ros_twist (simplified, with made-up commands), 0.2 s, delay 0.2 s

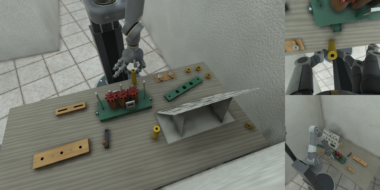R 394 9 124, -2 -4 -100, -33 -94 4, 25, tips 0 -26 175, 30 113 167, 0 22 177, -30 112 167. Base. Camera 976 -217 781, -50 25 -83, 45 89 0

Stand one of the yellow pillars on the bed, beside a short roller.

twist: {linear: {x: 0.048, y: -0.104, z: 0.125}, angular: {x: 0.00, y: -0.01, z: -0.27}}
gripper: {position: 0.010}
thumb: {thumb_x: 0.000, thumb_y: 0.000, thumb_z: 0.000}
index: {index_x: 0.000, index_y: -0.005, index_z: 0.004}
middle: {middle_x: 0.000, middle_y: 0.000, middle_z: 0.000}
ring: {ring_x: 0.000, ring_y: 0.000, ring_z: 0.000}
cmd_vel: {linear: {x: 0.000, y: 0.000}, angular: {z: 0.00}}
